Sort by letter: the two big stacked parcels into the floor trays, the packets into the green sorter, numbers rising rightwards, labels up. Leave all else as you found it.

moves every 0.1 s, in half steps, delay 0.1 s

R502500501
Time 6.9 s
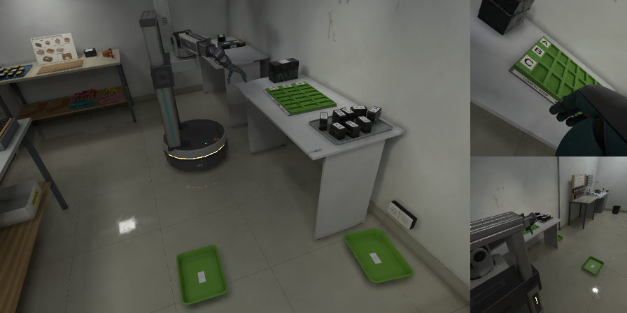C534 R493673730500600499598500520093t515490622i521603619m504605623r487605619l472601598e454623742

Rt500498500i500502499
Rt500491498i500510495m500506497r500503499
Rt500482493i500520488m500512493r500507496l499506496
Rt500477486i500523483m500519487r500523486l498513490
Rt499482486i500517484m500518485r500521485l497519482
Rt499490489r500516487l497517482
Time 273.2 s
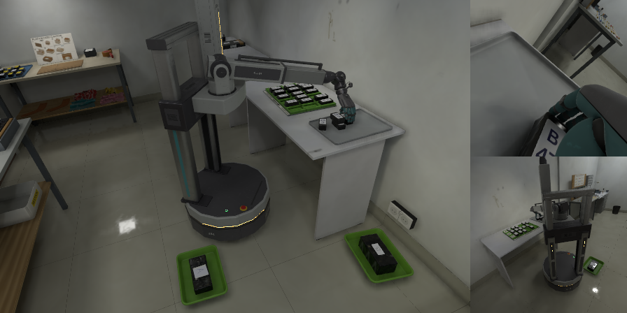C534 R655704631500600500532500405088t515496622i521599620m504598623r487598619l472596601e618649653

Rt500501501i500504499m500501500r500499500l501500500
Rt500505501i500501500m500499500l500501500
Rt500512501i500499500m500498500
Rt500514501i500497501m500497500r501497501
Rm500496500
R500490500i500496501m500495500
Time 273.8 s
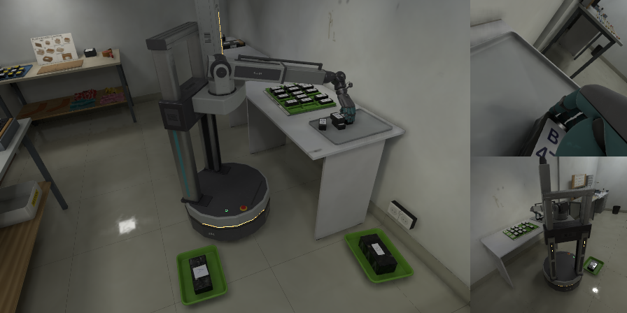C534 R655704631500600500532500405087t515498622i521601620m504599623r487599619l472596601e618649653

R500476500
R495462507500494500500r500497501
R485452518500482500500
R470452536500468500500
R458458553500456500500
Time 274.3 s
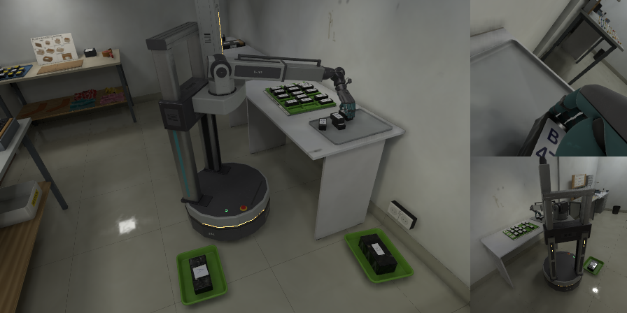C534 R654696633500600500538500407087t516498622i521600620m504598623r487598620l472596601e615643654

R450472563500450500500i500497501r500498500
R449482567500446500500
R452490564502446501500
R453494562502446501500
R453498562502446501500
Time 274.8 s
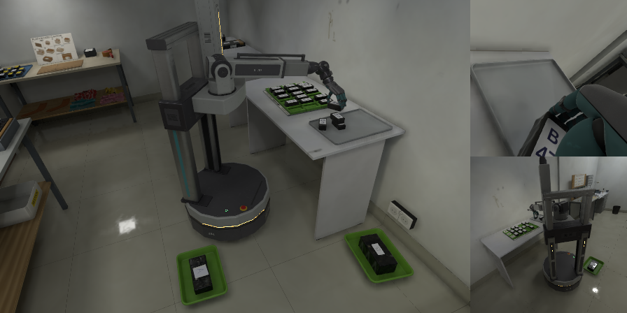C534 R641689650500600499575499434087t516498622i521601620m504598623r487599619l472596601e594636660

R453500562502448501500
R453502562502448501500
R453502562502446501500t498511501r501497501
R450504563502446501500
R449506567502446501500
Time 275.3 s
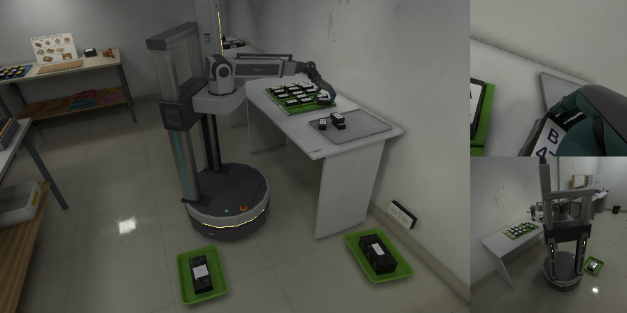C534 R628689667500600499598499479087t516498622i521601620m504598623r487599619l472596601e577636663

R449510567502448501500
R450518565502454501500r500498500
R460526552504464501500
R476532532503478503500
R491526514
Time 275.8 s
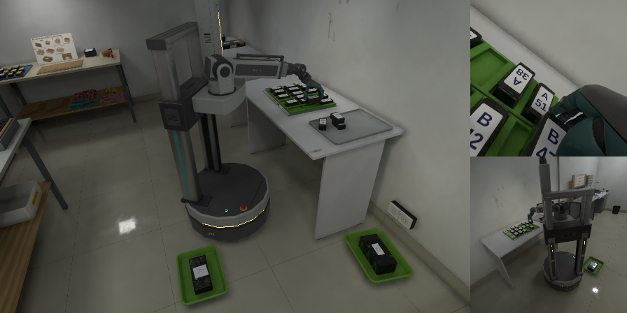C534 R615693685501600499597499523087t515497623i521601620m504598623r487599619l472596601e566639667

R497514503502498501500
Rt500512501r500497501
hold
hold
hold
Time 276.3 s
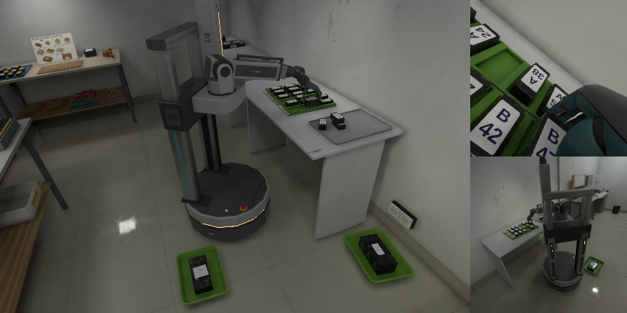C534 R613697687500600500596500527087t515498623i521601620m504598623r487599620l472596601e565642667

hold
R501504496
R501508496500498500500
R499510496
R499512496
R501512498
